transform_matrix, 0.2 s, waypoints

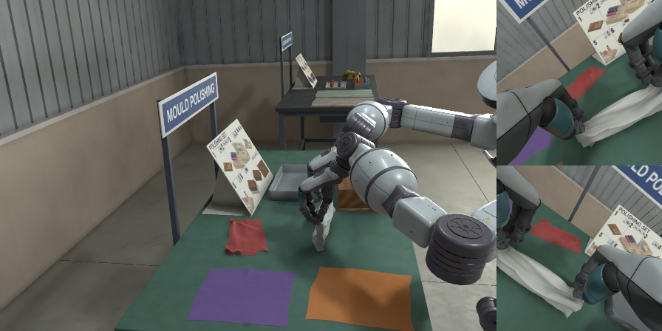R 744 -23 101, 0 -1 -100, 100 1 0, 0, tips 21 49 154, 30 64 155, 5 61 154. L 749 167 102, 0 0 -100, -100 3 0, 0, tips 19 -48 153, 31 -62 155, 5 -61 154. Base. Camera 627 1549 733, 22 -92 -31, -98 -21 -6
right matrix: -0.010 1.000 0.003 0.744 1.000 0.010 -0.011 -0.023 -0.011 0.003 -1.000 0.101; gripper: 0.000; thumb: 0.021 0.049 0.154; index: 0.030 0.064 0.155; middle: 0.005 0.061 0.154
left matrix: -0.029 -1.000 0.003 0.749 -1.000 0.029 0.002 0.167 -0.002 -0.003 -1.000 0.102; gripper: 0.000; thumb: 0.019 -0.048 0.153; index: 0.031 -0.062 0.155; middle: 0.005 -0.061 0.154
base: 0.000 0.000 0.000

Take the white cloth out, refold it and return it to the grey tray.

right matrix: -0.011 1.000 -0.001 0.737 1.000 0.011 -0.010 -0.022 -0.010 -0.001 -1.000 0.092; thumb: 0.024 0.076 0.143; index: 0.029 0.048 0.148; middle: 0.007 0.052 0.150
left matrix: -0.029 -1.000 0.000 0.741 -1.000 0.029 0.002 0.168 -0.002 0.000 -1.000 0.093; thumb: 0.024 -0.074 0.143; index: 0.029 -0.046 0.148; middle: 0.007 -0.052 0.150
